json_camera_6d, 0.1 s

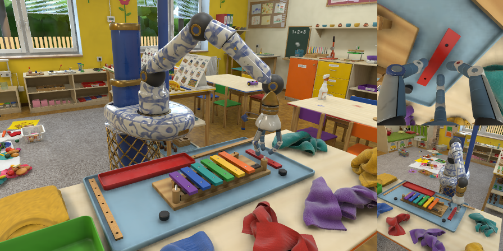R 292 94 1000, -1 94 34, 85 -17 51, 36, tips 0 -36 147, 20 12 145, -16 11 146. Base. Camera 466, 1 -94 -34
{"arm": {"position": [0.292, 0.094, 1.000], "rotation": [-0.534, -0.289, 0.795, 0.846, -0.170, 0.506], "gripper": 0.036, "thumb": [0.000, -0.036, 0.147], "index": [0.020, 0.012, 0.145], "middle": [-0.016, 0.011, 0.146]}, "base": [0.000, 0.000, 0.000]}

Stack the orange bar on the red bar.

{"arm": {"position": [0.285, 0.070, 0.985], "rotation": [-0.533, -0.291, 0.795, 0.846, -0.170, 0.505], "gripper": 0.044, "thumb": [0.000, -0.031, 0.147], "index": [0.024, 0.014, 0.146], "middle": [-0.024, 0.015, 0.147]}, "base": [0.000, 0.000, 0.000]}
